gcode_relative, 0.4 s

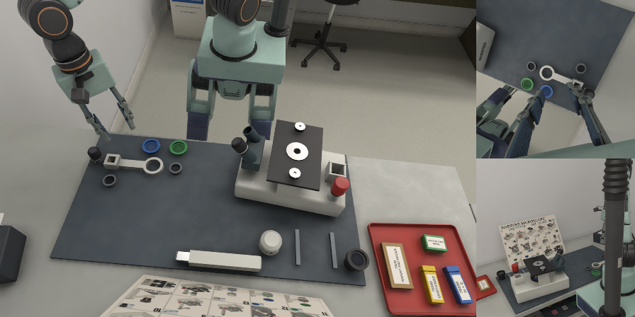R 410 -247 183, 2 16 -99, 60 -79 -12, 50. Base. Camera 862 56 767, -56 -1 -83, -9 99 5

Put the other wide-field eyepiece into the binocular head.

G91 G1 X-3.2 Y-83.5 Z-41.3 A-7.3 B0.8 C-4.8 S49.8
